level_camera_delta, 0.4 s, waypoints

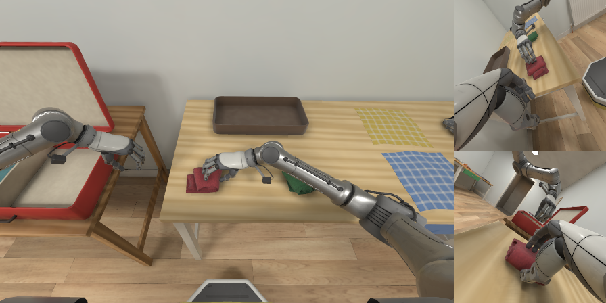R -46 613 382, -50 87 -1, -87 -50 -2, 47, tips 13 18 134, 25 82 135, 6 82 135, -11 82 131. L -328 532 375, -1 100 0, -96 -1 -27, 36, tips 14 -24 135, 25 -77 136, 6 -77 135, -12 -77 131. Base. Head 0 50. Camera 1467, 0 77 64, 100 0 0

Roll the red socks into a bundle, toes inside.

R498504499500500500487t501506500i500492500m500492500r500492500 L500500500500500500499t500501499i500500500m500500500r500500500 B500500500
